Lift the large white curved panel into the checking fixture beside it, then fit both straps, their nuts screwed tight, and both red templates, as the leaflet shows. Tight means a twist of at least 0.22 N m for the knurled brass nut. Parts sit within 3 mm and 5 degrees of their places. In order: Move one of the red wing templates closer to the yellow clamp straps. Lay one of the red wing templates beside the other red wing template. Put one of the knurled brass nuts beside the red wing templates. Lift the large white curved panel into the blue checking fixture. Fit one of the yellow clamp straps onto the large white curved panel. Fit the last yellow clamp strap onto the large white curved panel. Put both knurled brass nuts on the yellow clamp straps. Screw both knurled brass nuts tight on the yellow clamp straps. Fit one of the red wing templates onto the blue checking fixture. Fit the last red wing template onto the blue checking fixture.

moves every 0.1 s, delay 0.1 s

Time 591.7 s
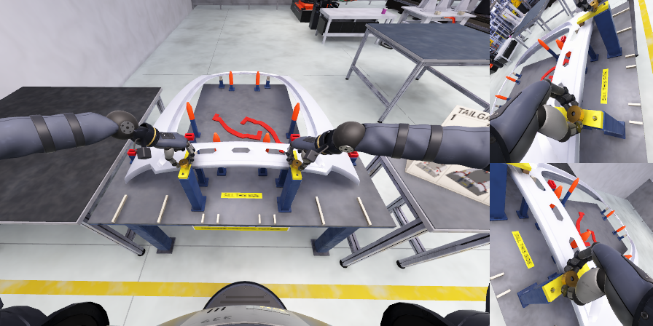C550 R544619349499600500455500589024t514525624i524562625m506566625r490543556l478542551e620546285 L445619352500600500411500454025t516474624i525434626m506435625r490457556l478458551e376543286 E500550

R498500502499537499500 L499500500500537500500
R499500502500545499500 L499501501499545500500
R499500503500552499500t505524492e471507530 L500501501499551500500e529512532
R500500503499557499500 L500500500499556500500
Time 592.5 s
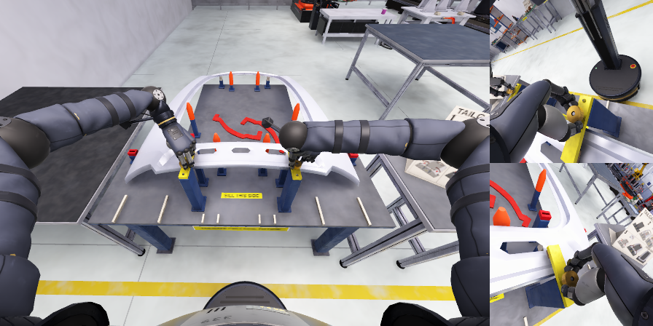C550 R545619351498600500587501549024t514526624i524562625m506566625r490543556l478542551e595553307 L446619352501600500449500586025t516474624i525433626m506435625r490457556l478458551e402552309 E500550

R501500501498559499500 L499500500500560501500
R501500500498559499500t505521494i498491497m500490497e457469516 L499501500499559501500t500480494i497512497m500509496e529494514
R500500500498544499500t503510498i499496499m500495499e465464511 L500501501499543502500t500491498i499505499m500505498
R500499501500522499500t499499500i500499500m500499500 L499501501500521502500t501500500i500499500m500500501
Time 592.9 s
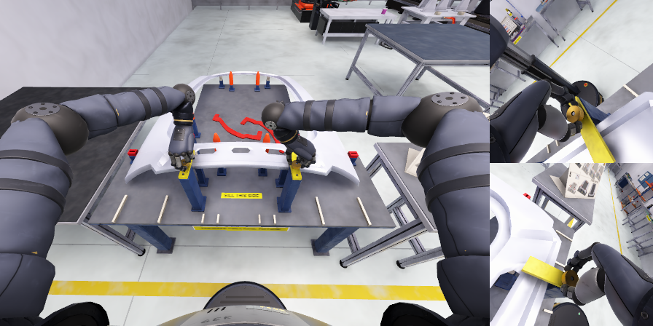C550 R546619351500600500596500473025t514526624i524563626m506567626r490543556l478542551e580543313 L446619352501600499526501597026t516474624i524433626m506434625r490457556l478458551e415550314 E500550

R498500499t500498500i500501500m500501500 L499500500500505501500t500502500i500499500m500499500
R497500496499498501500t500497500i500502500m500502500 L499500500500497501500t500503500i500497500m500497500
R496500496499480501500t500496500i500504500m500503500 L499500500500479501500t500503500i500496500m500496500
R498499497499457500500t500491500i500512499m500509499r500499502l500499501e513485494 L499500499500457500500t500508500i500491500m500489500r500502502l500501501e484505494
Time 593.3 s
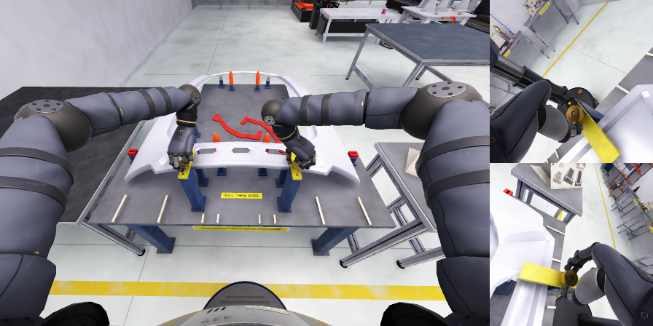C550 R545619350499600500598501480031t514523624i524567626m506570626r490543556l478542551e580541312 L446619351500600499518501598032t516477624i525429626m506431626r490457556l478458551e414550313 E500550

R499499498500445500500t501492500i500515499m500511499r500498506l501498505 L499499499500445500500t499508500i499490500m500489500r500502506l501502505
R499499498500442500500i499512499m500507499r500499505l500499504e527482486 L499499499500442500500i499494500r500501505l500501504e465503482
R500500499500441500500i499504500r500499503l500499503 L500500499500441500500m500497500r500501503l501502504
R501500500501441500500i500498500m501499500r500500502l500500502e537488478 L501499500501440501500r500500502l500501504e453498471
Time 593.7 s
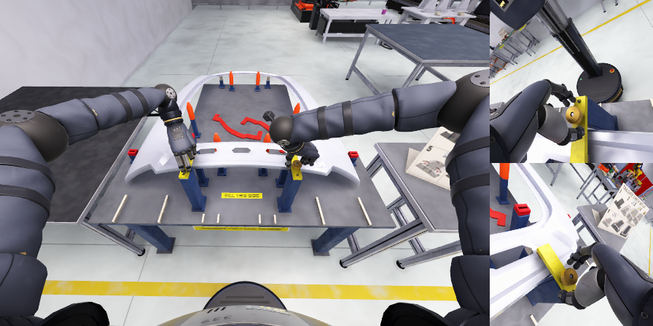C550 R545619349499600499579501561051t515515624i524581625m506580625r490541561l478540555e592534307 L446619352499600499438500579050t515485625i524421626m506421626r490459561l478460555e400552307 E500550

R501500499501442501500r500500502e546501472 L501499499501440500500r500500502l501501504
R501499499500442501500r500500502l501500502 L500499499501441499500r500500502
R501499499501445501500r500500502 L500499499500444499500r500500502
R501499500501450501500r500500502l500500502e529498473 L501499499500449499500r500500502l500500501e474484469
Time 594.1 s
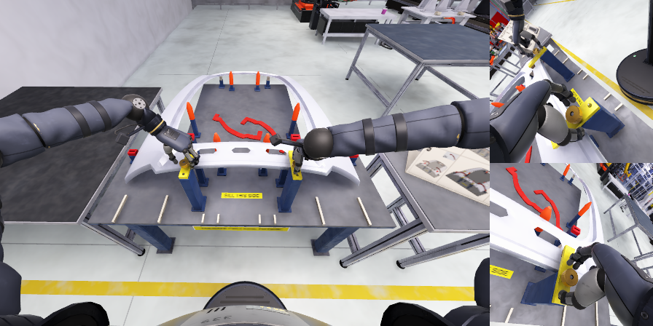C550 R545619349500600499504501600049t515515624i524579625m507579625r490541563l479540557e610535294 L446619352499600499400499503050t515485624i524421626m506421626r490460563l479461559e382550292 E500550

R501500501500457501500r500500502l500500502 L501499500501456500500r500500502
R502500502500468501500 L500499500501468500500r500500502
R502500502501478501500r500499501 L500500500501478499500
R501500502500483501500r500499501e497488499 L500500500500482500500
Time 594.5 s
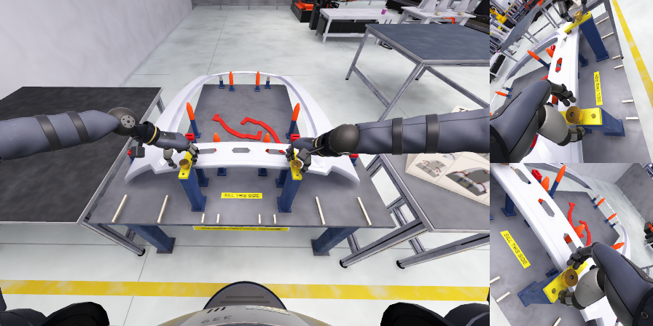C550 R545619349500600500454500589049t515515624i524579625m507579625r490541565l478540559e615532288 L446619352500600499412499453050t515485624i524421626m506421626r490460566l479461560e376543285 E500550

R500500501500484500500 L500500500500482500500
R500500500500483500500 L500500500500482500500
R501500500500483500500 L500500499500483500500
R501499502500482500500e502505500 L501499499500482500500
